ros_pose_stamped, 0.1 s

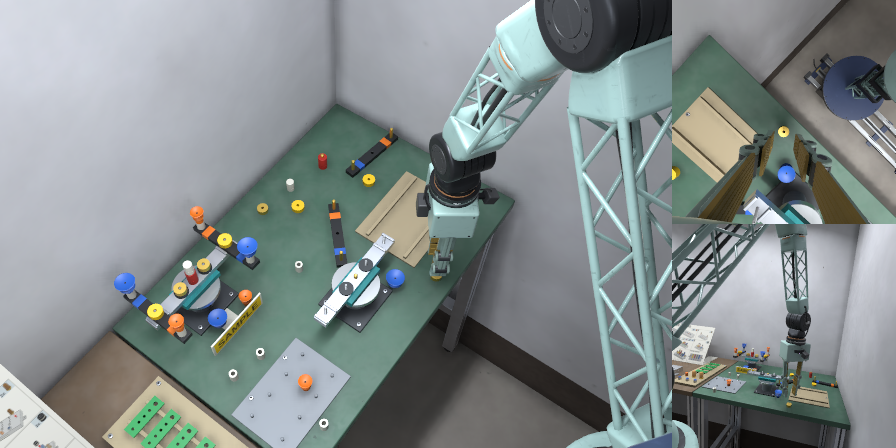R 521 -260 85, 0 1 -100, -60 80 1, 40. Base. Camera 240 432 1312, 34 -43 -84, -80 -60 -1
pose: {position: {x: 0.5208, y: -0.2595, z: 0.0846}, orientation: {x: -0.315, y: 0.949, z: 0.006, w: 0.003}}
gripper: {position: 0.0397}
base: {forward: 0.0000, left: 0.0000, turn_left: 0.000}

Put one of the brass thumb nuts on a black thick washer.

pose: {position: {x: 0.5180, y: -0.2627, z: 0.0526}, orientation: {x: -0.320, y: 0.947, z: 0.000, w: 0.001}}
base: {forward: 0.0001, left: 0.0001, turn_left: 0.000}
